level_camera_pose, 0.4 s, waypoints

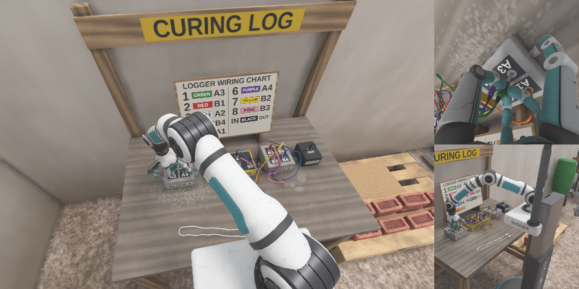R -215 871 572, 17 98 1, -4 0 100, 8, tips 0 -14 132, 89 -29 145, 6 7 130, -7 10 132, -89 -29 145. Base. Camera 976, 0 76 64, 100 0 0
R446718393517598501496500600008t500500500i500500500m500500500r500500500l500500500 B500500500

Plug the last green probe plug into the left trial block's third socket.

R444719393513599500496500600000t500506497m499500499r503495497
